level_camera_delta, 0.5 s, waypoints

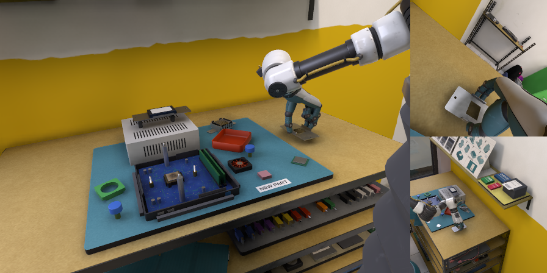R 271 322 721, 0 100 0, 94 0 35, 52, tips 15 12 124, 24 79 125, 7 79 126, -10 42 56, -22 42 51. Base. Camera 356, -3 42 91, 100 7 0

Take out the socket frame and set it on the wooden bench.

R499518500500500500485t501518498i499491499m500490498r500500501l501499501 B500500500
